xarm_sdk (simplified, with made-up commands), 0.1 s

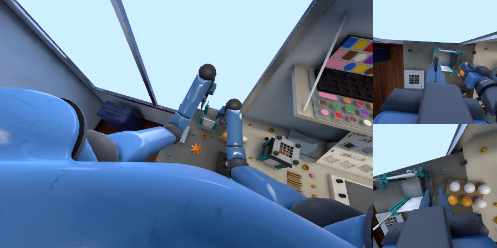R 587 -123 176, 27 -3 -96, -12 -99 -1, 21. L 610 41 332, 29 -5 -96, -18 -98 0, 5. Base. Camera 91 18 935, 43 12 -89, 28 -96 0
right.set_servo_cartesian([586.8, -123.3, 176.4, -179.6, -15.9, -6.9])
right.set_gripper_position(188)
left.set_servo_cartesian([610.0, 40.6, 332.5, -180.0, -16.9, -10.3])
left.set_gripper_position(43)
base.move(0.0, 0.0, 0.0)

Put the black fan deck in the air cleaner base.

right.set_servo_cartesian([546.6, -154.9, 168.2, -179.9, -13.8, -6.3])
left.set_servo_cartesian([622.3, 24.0, 326.1, -180.0, -16.9, -7.8])
left.set_gripper_position(0)
